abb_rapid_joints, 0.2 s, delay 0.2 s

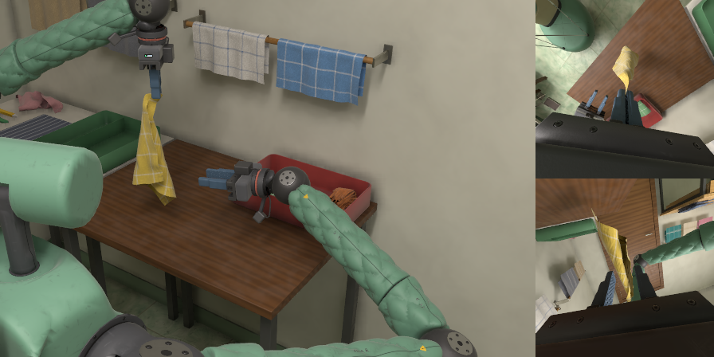R joints 71 36 -66 114 -42 39 -54, 636 118 196, -26 96 -9, -96 -26 0, 35. L joints 115 52 -76 108 117 -115 -172, 627 257 382, 0 0 -100, 83 55 1, 2. Torso joints 456. Camera -357 -710 903, 73 48 -48, 56 -83 2
T_ROB_R: MoveAbsJ [71.4,35.7,-65.9,113.8,-42.1,38.6,-53.9], vmax, fine, tool0;
T_ROB_R: g_MoveTo 34.7;
T_ROB_L: MoveAbsJ [114.7,51.5,-75.8,108.5,116.7,-115.4,-171.6], vmax, fine, tool0;
T_ROB_L: g_MoveTo 1.8;
Set_torso [456.2];

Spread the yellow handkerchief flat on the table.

T_ROB_L: g_MoveTo 3.0;
